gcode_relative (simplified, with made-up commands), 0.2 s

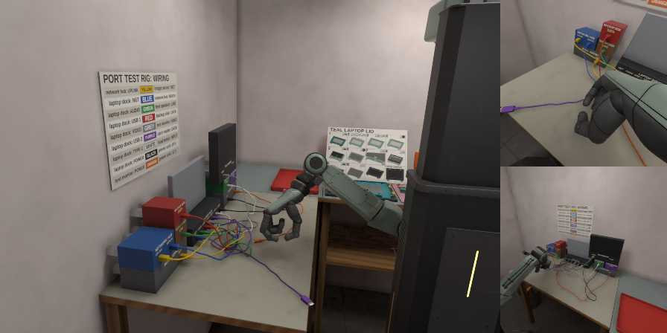R 11 427 63, -37 -16 -92, -25 97 -7, 6, tips 22 39 129, 24 74 130, 8 53 89, -13 49 79. Base. Camera -871 313 545, 94 23 -27, 24 -97 1

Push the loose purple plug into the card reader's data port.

G91 G1 X-47.5 Y-19.0 Z-7.4 A0.1 B0.5 C8.9 S5.9
